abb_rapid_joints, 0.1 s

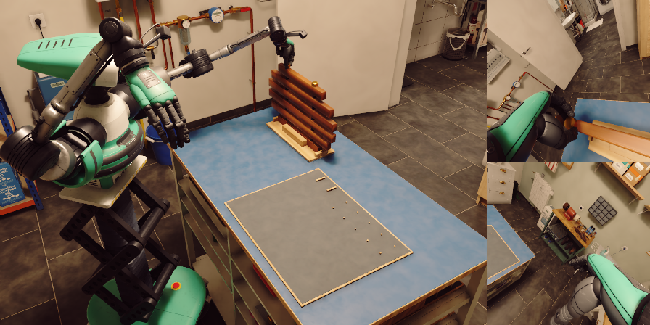R joints 151 50 -96 80 -92 113 -130, 432 -322 593, 0 0 -100, 88 -48 0, 96, tips 15 -12 123, 21 106 124, 4 106 125, -13 107 122, -28 104 102. L joints 86 66 -52 60 33 -100 63, 483 671 318, 1 2 -100, -7 -100 -2, 19, tips 16 -31 124, 23 -65 125, 6 -66 125, -10 -40 64, -21 -39 58. Torso joints 309. Base. Camera 852 -1064 1096, -26 77 -58, 96 29 -5
T_ROB_R: MoveAbsJ [151.1,49.6,-96.1,80.1,-92.0,112.9,-130.0], vmax, fine, tool0;
T_ROB_R: g_MoveTo 96.0;
T_ROB_R: Set_thumb [15.0,-12.0,123.1];
T_ROB_R: Set_index [21.1,105.6,124.2];
T_ROB_R: Set_middle [4.0,106.3,125.3];
T_ROB_R: Set_ring [-12.5,106.7,121.6];
T_ROB_R: Set_little [-28.1,104.4,102.2];
T_ROB_L: MoveAbsJ [86.2,66.2,-51.8,60.1,33.5,-100.4,62.8], vmax, fine, tool0;
T_ROB_L: g_MoveTo 18.9;
T_ROB_L: Set_thumb [15.9,-31.4,123.8];
T_ROB_L: Set_index [23.3,-64.8,124.9];
T_ROB_L: Set_middle [6.1,-65.7,124.7];
T_ROB_L: Set_ring [-9.8,-40.0,64.2];
T_ROB_L: Set_little [-21.1,-38.8,58.1];
Set_torso [309.0];
Set_base [0.0,0.0,0.0];

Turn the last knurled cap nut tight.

T_ROB_R: MoveAbsJ [151.0,49.5,-96.1,79.9,-92.0,112.9,-130.0], vmax, fine, tool0;
T_ROB_L: MoveAbsJ [79.8,75.2,-47.5,67.8,48.6,-87.3,40.1], vmax, fine, tool0;
T_ROB_L: g_MoveTo 3.9;
T_ROB_L: Set_thumb [15.8,-35.0,122.8];
T_ROB_L: Set_index [23.0,-63.5,124.7];
T_ROB_L: Set_middle [6.1,-63.9,124.1];
T_ROB_L: Set_ring [-9.8,-40.0,61.3];
T_ROB_L: Set_little [-20.4,-38.8,56.6];
